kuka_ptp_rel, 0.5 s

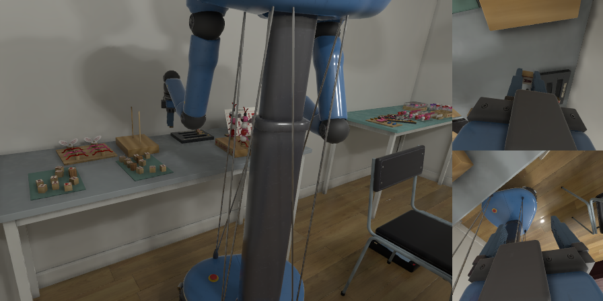R joints 0 -35 142 0 -107 0, 220 -216 93, 0 0 -100, 0 -100 0, 94. L joints 14 11 108 -1 -112 79, 496 321 127, 11 4 -99, 99 6 11, 23. Torso joints 692. Base. Camera -972 382 512, 91 -23 -34, -22 -97 6

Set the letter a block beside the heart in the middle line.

R: PTP_REL {A1 0.03, A2 -0.09, A3 0.06, A4 0.00, A5 0.06, A6 -0.03}
L: PTP_REL {A1 -13.68, A2 17.35, A3 -30.33, A4 0.17, A5 6.42, A6 24.83}
L: GRIP(17.2)
